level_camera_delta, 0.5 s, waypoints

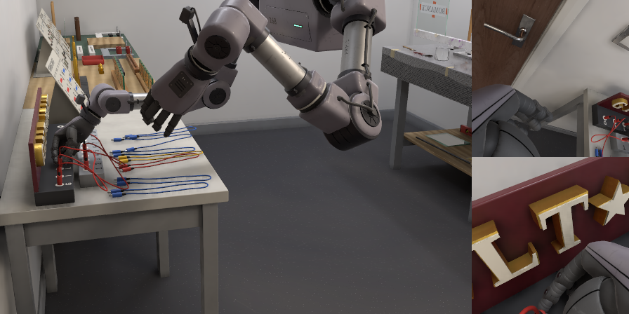R -499 584 1606, -10 73 -68, -86 27 42, 3, tips 11 34 125, 21 58 126, 5 45 63, -12 42 57, -28 40 52. L -126 280 1134, -9 46 88, 75 -55 36, 96, tips 15 12 123, 26 -105 124, 5 -106 125, -16 -106 122, -40 -102 103. Base. Camera 648, 0 34 94, 100 0 0

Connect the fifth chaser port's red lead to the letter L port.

R500483497502500505504t502497500i500502499m500499505r500499504l500499504 L500500500m500500500 B500500500
